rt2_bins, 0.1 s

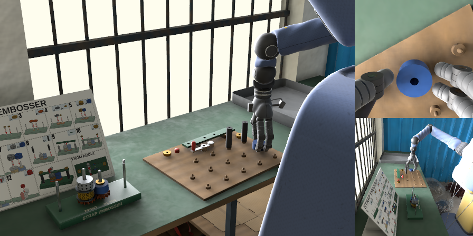R 602 -412 863, -1 0 -100, -83 56 1, 53, tips 0 -39 177, 15 37 178, -15 37 178. Camera -291 751 1581, 70 -60 -40, -65 -76 0

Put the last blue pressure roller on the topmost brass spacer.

0 128 128 128 128 128 128 175 128 132 128 128 124 128 128 125 128
